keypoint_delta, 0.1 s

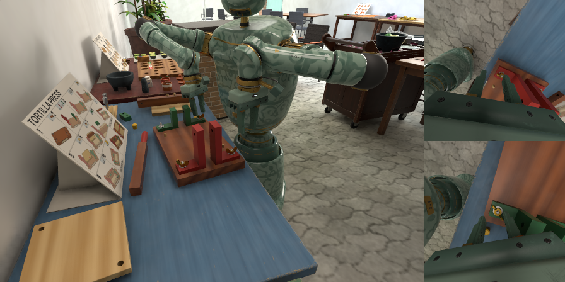R -66 411 940, 14 98 -11, -60 0 -80, 38. L 96 340 650, 0 100 0, -81 0 -58, 36. Base. Camera 483, -2 51 86, 100 3 0

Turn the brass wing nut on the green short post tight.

R504500523497501496502501504 L500500501499499499500499499 B500500500
